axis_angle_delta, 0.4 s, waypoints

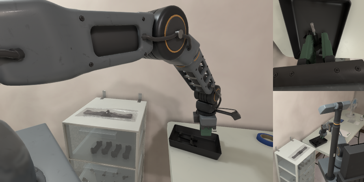R 706 -49 102, 26 -2 -97, -81 -56 -20, 15. Camera 124 -217 429, 67 69 -28, 72 -69 2

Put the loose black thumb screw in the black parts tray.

position: 0.7 -1.5 -0.8; rotation: -0.23 -0.96 -0.16 0.5; gripper: 0.0
